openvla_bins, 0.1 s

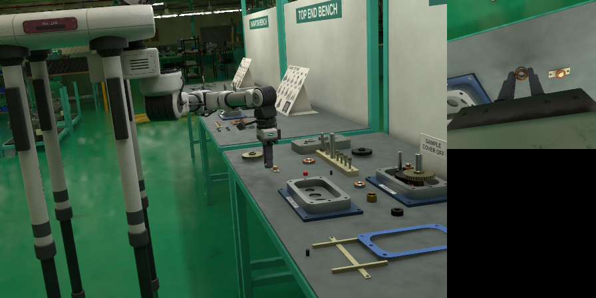R 153 44 1581, 8 97 24, -15 -22 96, 27. Base. Camera 1309, -9 -97 -23

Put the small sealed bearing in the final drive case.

136 129 112 128 128 128 1 128 128 128
